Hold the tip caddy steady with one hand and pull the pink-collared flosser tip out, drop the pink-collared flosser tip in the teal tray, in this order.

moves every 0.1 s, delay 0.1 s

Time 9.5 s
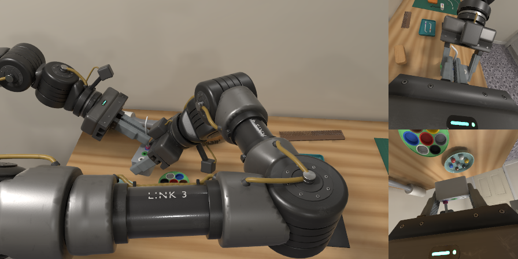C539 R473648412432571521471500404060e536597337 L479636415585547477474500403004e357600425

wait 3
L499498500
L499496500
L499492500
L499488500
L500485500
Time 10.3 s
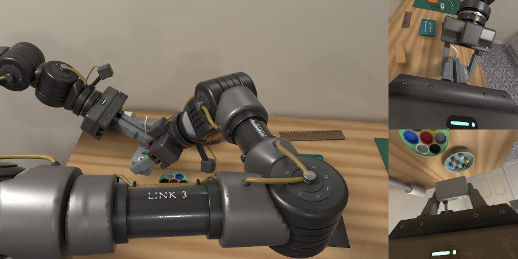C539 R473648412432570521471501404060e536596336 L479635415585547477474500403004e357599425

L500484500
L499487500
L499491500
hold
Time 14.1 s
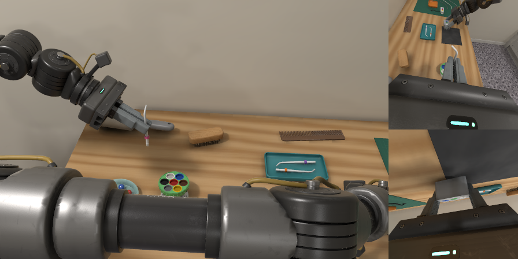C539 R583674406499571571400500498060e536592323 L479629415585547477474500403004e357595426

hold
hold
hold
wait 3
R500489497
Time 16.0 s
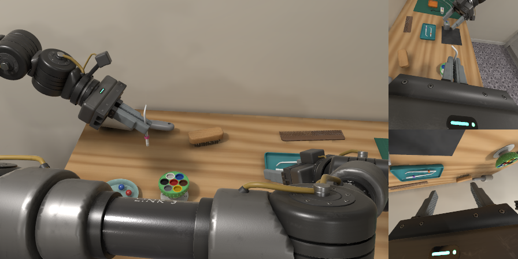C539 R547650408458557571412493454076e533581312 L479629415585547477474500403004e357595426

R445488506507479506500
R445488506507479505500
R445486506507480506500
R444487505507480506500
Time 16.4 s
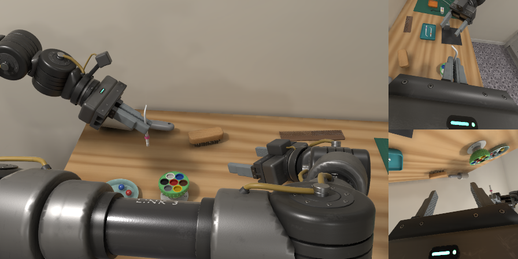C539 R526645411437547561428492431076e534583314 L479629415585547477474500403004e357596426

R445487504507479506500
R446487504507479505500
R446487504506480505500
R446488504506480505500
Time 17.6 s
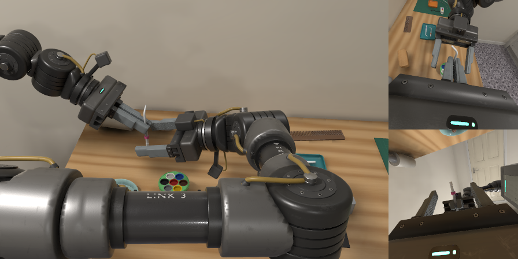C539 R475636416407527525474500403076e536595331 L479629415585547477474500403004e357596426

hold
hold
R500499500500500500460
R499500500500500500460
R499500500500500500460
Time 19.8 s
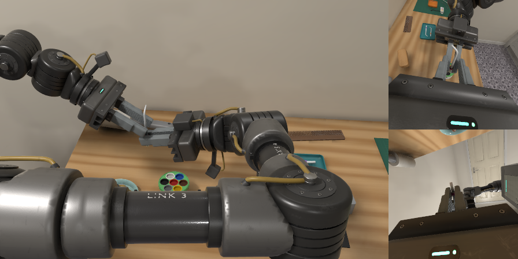C539 R475636416407527525474500403009e536595331 L479629415585547477474500403024e356596426

R528507500499499492500 L480486506500499500540
R533510502499498488500 L476482507500500500527
R538512506498497483500e499506525 L473478508
R539513508498496480500 L474478507
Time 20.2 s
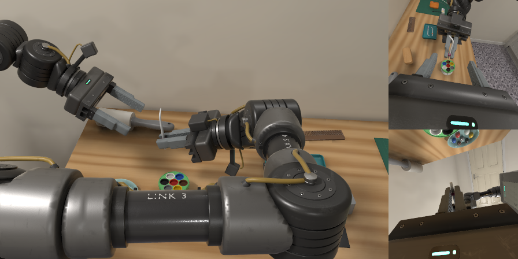C539 R486639417410537524475502403009e536596333 L471623417585547478474500403070e350593429

R539513509498495479500 L480482505
R538514508498495478500e496497541 L486487503
R534512508498495481500e495485535 L493493501
R529509507498496483500e496477526
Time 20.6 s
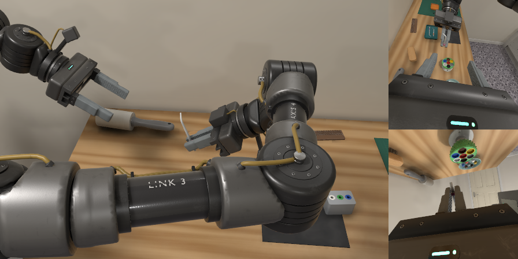C539 R500644420422560518481506402009e535597346 L464617419585547477474500403070e342589432

R527508506498497485500e496476521
R530509507498497483500e495475521
R537512508498497481500e493474523
R542512509498496478500e491474525
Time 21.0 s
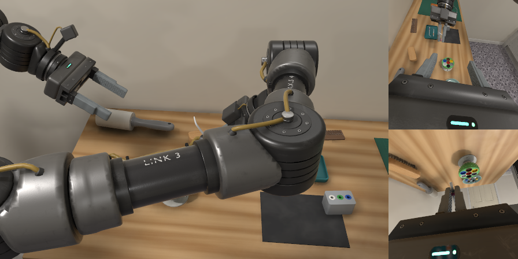C539 R511648422435575514487507401009e533589355 L464617419585547477474500403070e342589432

R543512509498496477500e490477524
R543512510498496477500e489479524
R543512510498496477500e489482522
R544511510498496478500e489487521
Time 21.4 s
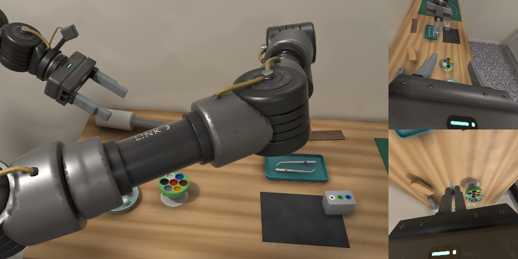C539 R528652426457590509494507400009e529580364 L464617419585547477474500403070e342588432

R544510510499496478500e490492520
R544511511499496478500
R544511511498496477500
R544512511498497477500
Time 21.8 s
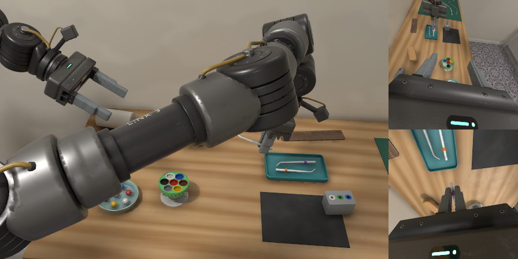C539 R544656430483598506501506400009e525576372 L464617419585547477474500403070e342589432

R544513510498497477500
R543518510499496478500
R542523510499496479500e494522516
R535527509499497482500e496525512
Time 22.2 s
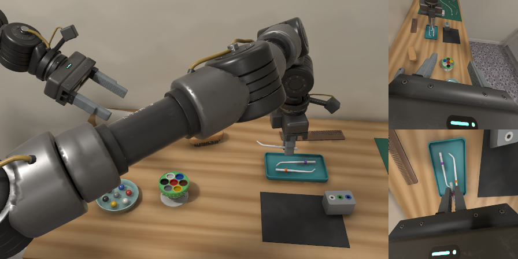C539 R560662433511599503507503400009e521578379 L464617419585547477474500403070e342589432

R526527507499498486500e496527511
R515522505500498491500
R507514502
R502507500
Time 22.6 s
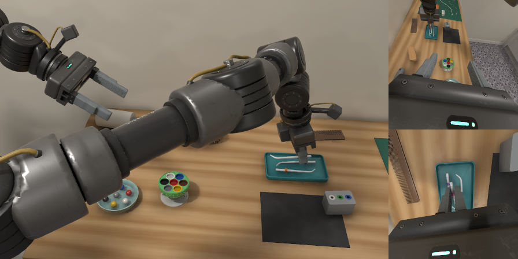C539 R569671436527596503510500400009e520587384 L464617419585547477474500403070e342588432

hold
hold
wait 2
R499500500500500500514
hold
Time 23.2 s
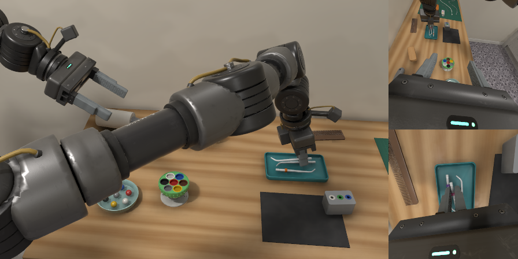C539 R570672436527596503510500400009e520588384 L464617419585547477474500403070e342589432

hold
R500499500
hold
hold
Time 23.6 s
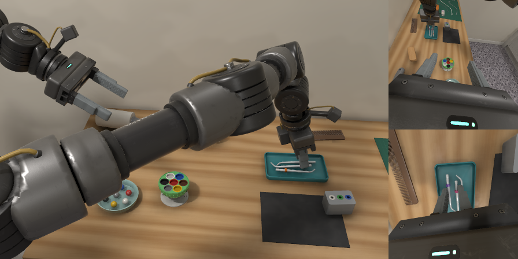C539 R570672436527596503510500400023e520588384 L464617419585547477474500403070e342589432

hold
R499491500500500500540
R498482499500500500540
R495468496500500500540
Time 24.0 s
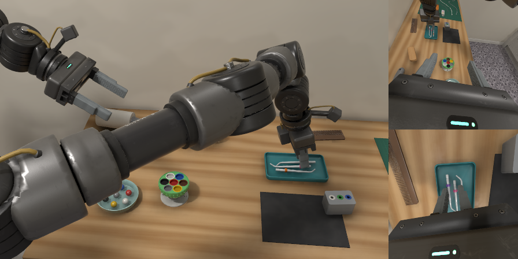C539 R570671436527596503510500400023e520588384 L464617419585547477474500403070e342589432

R491459492500500500535
R487452489
R485453487
R487462489
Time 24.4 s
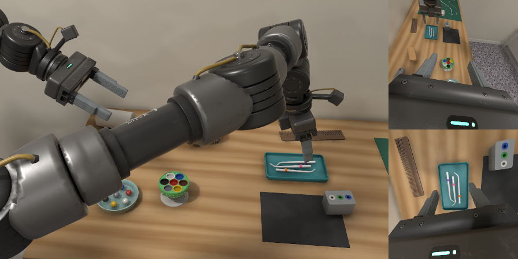C539 R567657433527596503510501400070e523579378 L464617419585547477474500403070e342589432

R490473492499500500500
R495487496
L500500501
hold
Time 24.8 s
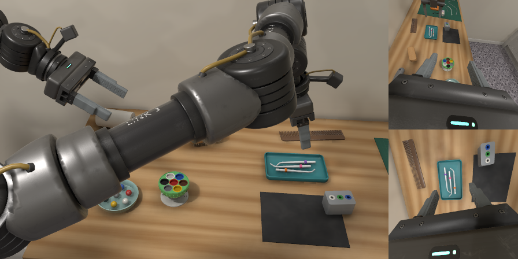C539 R563646430527596503510500400070e525574372 L464617419585547477474500403070e342589432

hold
R499499500
hold
hold
hold
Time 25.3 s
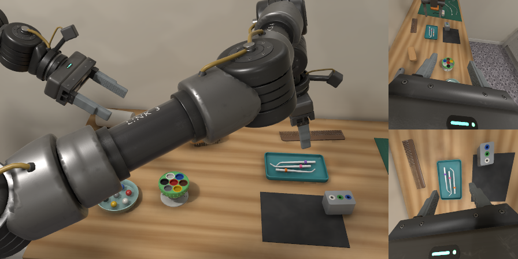C539 R563646430527596503510500400070e524573372 L464617419585547477474500403070e342588432

hold
hold
hold
hold
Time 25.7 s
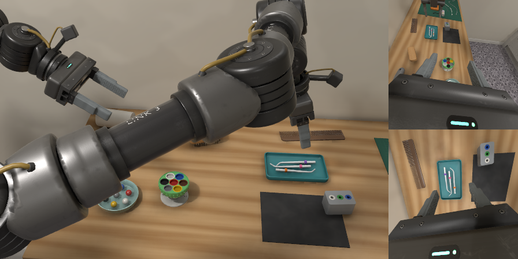C539 R563646430527596503510500400070e524573372 L464617419585547477474500403070e342588432

hold
hold
hold
hold
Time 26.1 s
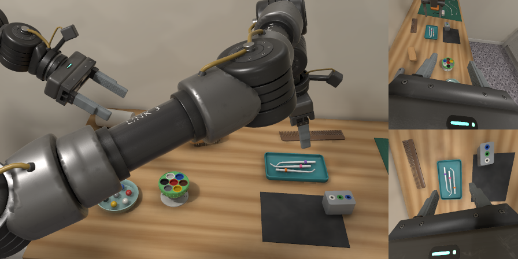C539 R563646430527596503510500400070e524573372 L464617419585547477474500403070e342588432

done
